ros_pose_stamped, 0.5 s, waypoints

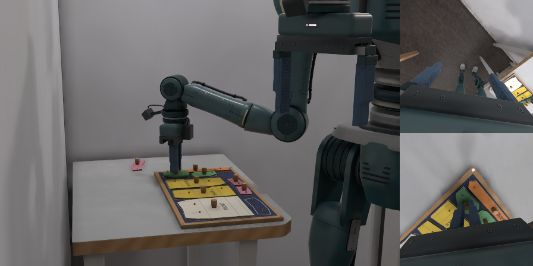R 226 -478 39, -1 0 -100, -85 -52 1, 12. L 517 169 307, 0 0 -100, 0 -100 0, 110. Base. Camera 1091 579 423, -65 -73 -21, -74 67 0
right_pose: {position: {x: 0.2257, y: -0.4781, z: 0.0386}, orientation: {x: 0.873, y: -0.488, z: -0.003, w: 0.001}}
right_gripper: {position: 0.0116}
left_pose: {position: {x: 0.5171, y: 0.1692, z: 0.3067}, orientation: {x: 1.000, y: 0.001, z: 0.000, w: 0.000}}
left_gripper: {position: 0.1100}
base: {forward: 0.0000, left: 0.0000, turn_left: 0.000}

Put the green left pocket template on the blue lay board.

right_pose: {position: {x: 0.2257, y: -0.4781, z: 0.0326}, orientation: {x: 0.873, y: -0.487, z: -0.003, w: 0.001}}
right_gripper: {position: 0.0000}
left_pose: {position: {x: 0.5170, y: 0.1692, z: 0.3068}, orientation: {x: 1.000, y: 0.000, z: 0.000, w: 0.000}}
